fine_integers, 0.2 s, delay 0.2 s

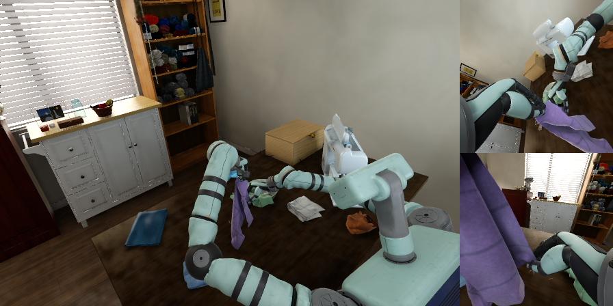R 672 71 168, 4 66 -75, 99 8 12, 0, tips 13 34 104, 18 45 104, 4 43 103. L 620 126 332, 15 -8 -98, -50 85 -15, 0, tips 12 -36 104, 18 -42 105, 2 -39 106. Base. Camera -24 540 845, 76 -44 -47, -54 -84 -8
67198,7145,16804,-17216,-19435,-7689,0,1337,3355,10418,1776,4464,10412,363,4281,10299,61975,12581,33202,-7982,29012,-1841,0,1207,-3646,10445,1843,-4193,10510,232,-3942,10587,0,0,0

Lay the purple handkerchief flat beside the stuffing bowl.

66371,3245,18081,-17717,-20679,-6981,40,1379,3654,10330,1745,4150,10286,372,4226,10273,62092,12844,32566,-8496,28924,-1935,1,1293,-4263,10236,1748,-3673,10296,322,-3587,10381,21,15,0
